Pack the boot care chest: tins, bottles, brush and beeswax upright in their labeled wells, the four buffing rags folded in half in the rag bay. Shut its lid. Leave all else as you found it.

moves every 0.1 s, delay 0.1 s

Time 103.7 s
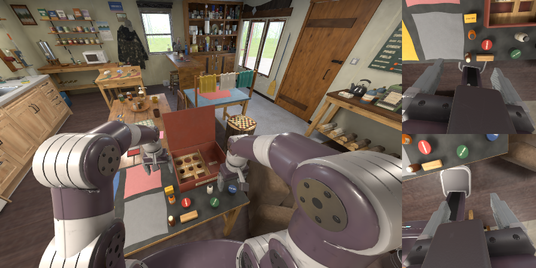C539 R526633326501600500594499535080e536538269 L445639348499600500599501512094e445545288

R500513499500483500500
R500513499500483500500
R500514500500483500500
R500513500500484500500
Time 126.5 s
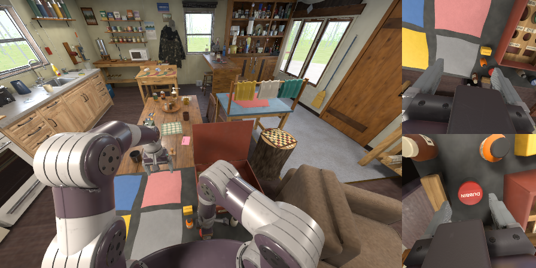C539 R500706307499600500488500599074e507581298 L446639348500600500599500512094e445545289

R501513500
R500517500
R500518500501500499500
R500517500
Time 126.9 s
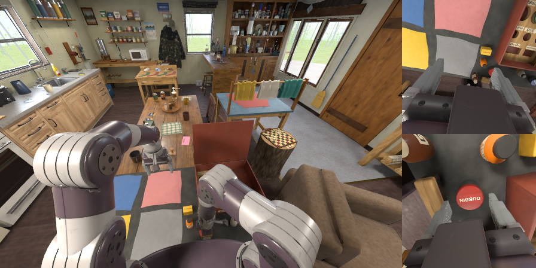C539 R500713307500600499488501599074e506587300 L445639348499600500599500512094e445545289

R500515500
R500511499
R500507499
R500504500
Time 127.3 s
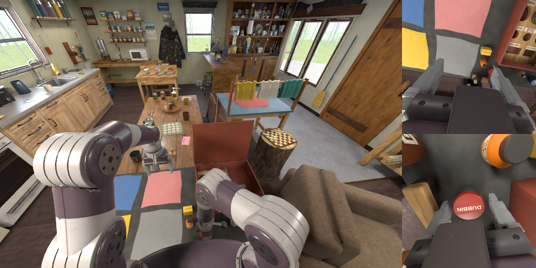C539 R500719307500600500488500599074e505593300 L446639348500600500599500512094e445545288

hold
hold
hold
hold
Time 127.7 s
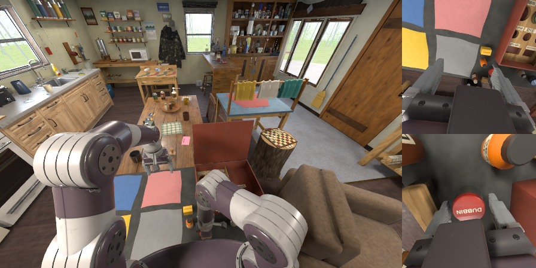C539 R500719307500600500488500599074e505593300 L446639348500600500599500512094e445545289

R501500499500500500495
hold
R500499499500500500495
R500499499
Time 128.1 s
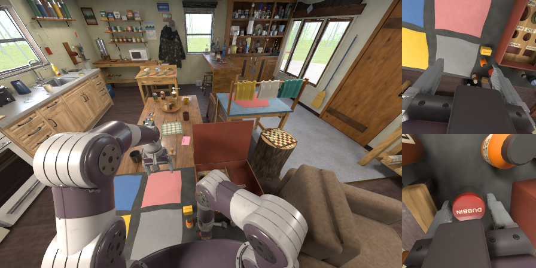C539 R500720307500600500488500599064e505593301 L446639348500600500599500512094e445545289

R500499499500500500495
hold
R501499499500500500495
hold
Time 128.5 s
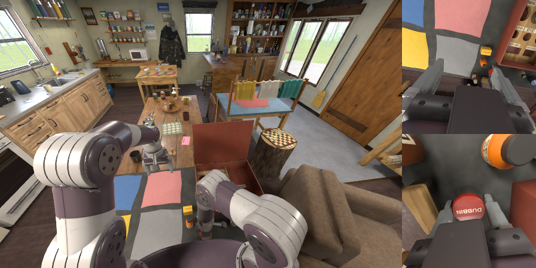C539 R500719307500600500488500599056e505593301 L446639348500600500599500512094e445545289

R500500499501500500495
hold
hold
hold
